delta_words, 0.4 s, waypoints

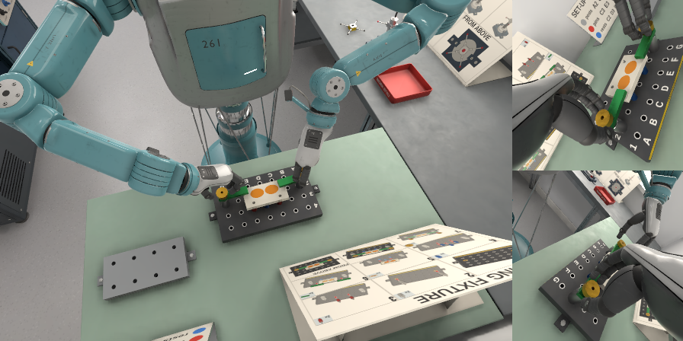R -114 622 305, 0 100 0, 92 0 40, 35, tips 16 22 124, 24 71 125, 6 72 125. L 91 623 361, 0 100 1, 28 -1 96, 35, tips 15 -22 125, 23 -71 125, 7 -72 126. Base. Camera 719, -4 86 50, 100 4 0

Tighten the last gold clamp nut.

R right 1 down 2 away 1 ccw 48 open 1t500500500i500500500m500500500 L down 1 near 2 ccw 48t500500500i500500500m500500500 B500500500
